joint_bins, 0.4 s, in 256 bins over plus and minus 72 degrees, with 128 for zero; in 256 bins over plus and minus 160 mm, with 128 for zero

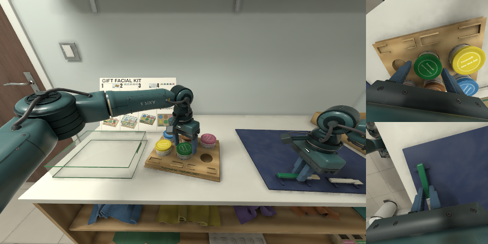R joints 76 76 -68 110 -91 98 -55, 405 -380 41, 1 0 -100, 100 -4 1, 13. L joints 102 11 -98 74 -76 83 -156, 515 -3 64, 2 -7 -100, 61 79 -4, 77. Torso joints 246. Base. Camera 120 1 399, 87 1 -49, 1 -100 0

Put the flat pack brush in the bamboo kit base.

140 109 129 130 134 140 152 19 137 146 127 154 133 130 152 177 128 128 128 128
